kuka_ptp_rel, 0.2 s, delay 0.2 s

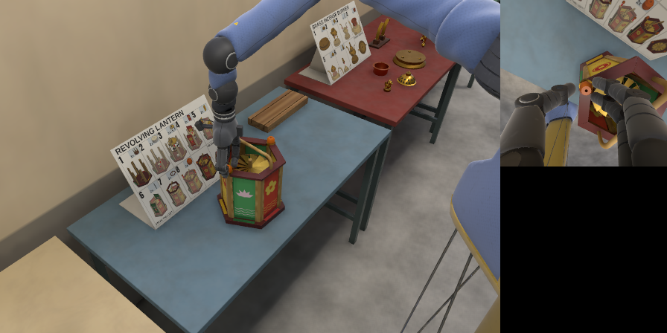R joints 108 69 -126 110 -71 -1 -123, 631 -538 247, 0 0 -100, -32 -95 1, 27, tips 0 -26 177, 15 24 178, -15 24 178. Torso joints 837. Base. Camera 665 435 1078, -8 -75 -65, -99 11 0

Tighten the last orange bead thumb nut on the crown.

PTP_REL {A1 0.09, A2 0.08, A3 -0.02, A4 0.17, A5 -0.09, A6 -0.05, A7 -14.34}
GRIP(21.1)
SET_thumb({thumb_x 0.0, thumb_y 2.5, thumb_z -0.5})
SET_index({index_x 0.0, index_y -2.1, index_z -0.4})
SET_middle({middle_x 0.0, middle_y -2.4, middle_z -0.6})
